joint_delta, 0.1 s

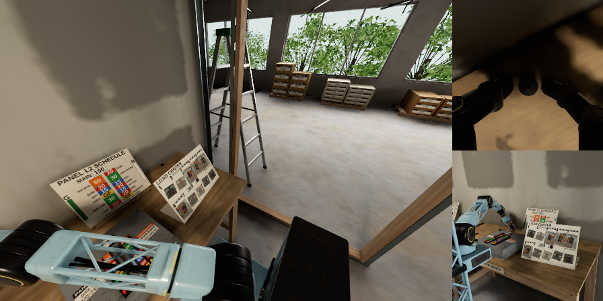R joints -30 71 -1 43 -25 56 163, 960 407 24, 36 -21 -91, -50 -87 0, 35, tips 0 -30 175, 30 124 157, 0 28 178, -30 124 157. Torso joints 526. Base. Camera -13 129 836, 44 -70 -56, -84 -54 0

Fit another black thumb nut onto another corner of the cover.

R500502499499500498500501t500499500i500500500m500501500r500500500 B500500500
